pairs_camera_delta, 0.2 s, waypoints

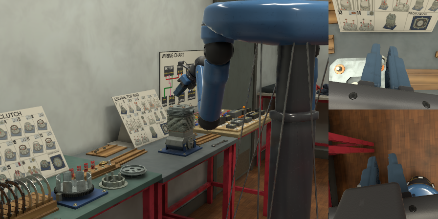R 654 65 2187, 7 76 65, 89 25 -38, 17. L 70 -87 2170, -52 62 59, 68 -12 73, 12. Base. Camera 1349, 0 -99 -17

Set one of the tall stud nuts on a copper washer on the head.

R: position x=-1 y=+0 z=-1 | L: position x=+4 y=+17 z=+1 rotation rx=+0.2 ry=+0.5 rz=-0.5 grip=-12 | base forward=-1 left=+0 turn_left=+0.0
